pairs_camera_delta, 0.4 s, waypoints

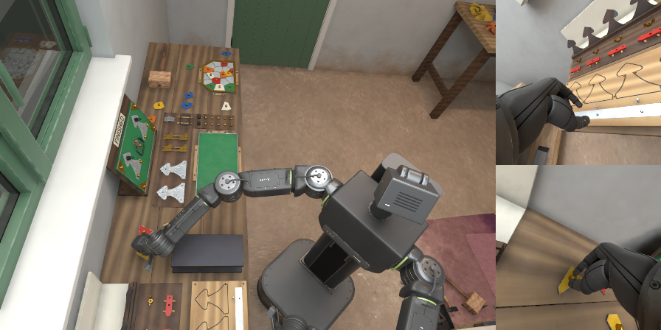R -396 329 1226, -11 57 81, -90 -41 16, 2, tips 12 28 104, 13 49 106, 5 37 62, -9 34 56, -18 33 50. L 12 571 966, -11 57 81, 84 -39 39, 10, tips 13 -24 105, 13 -56 105, 5 -36 62, -8 -34 56, -18 -33 50. Base. Camera 1251, 11 -57 -81

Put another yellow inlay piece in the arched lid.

R: position x=+2 y=-6 z=-8 grip=-2 thumb thumb_x=+1 thumb_y=+8 thumb_z=-2 index index_x=+1 index_y=-8 index_z=-3 middle middle_x=+0 middle_y=+0 middle_z=-3 ring ring_x=+0 ring_y=+0 ring_z=-2 little little_x=+1 little_y=+0 little_z=-1 | L: position x=+0 y=+0 z=+0 grip=+1 thumb thumb_x=+0 thumb_y=+0 thumb_z=+0 index index_x=+0 index_y=+0 index_z=+0 middle middle_x=+0 middle_y=+0 middle_z=+0 ring ring_x=+0 ring_y=+0 ring_z=+0 little little_x=+0 little_y=+0 little_z=+0 | base forward=+0 left=+0 turn_left=+0.0
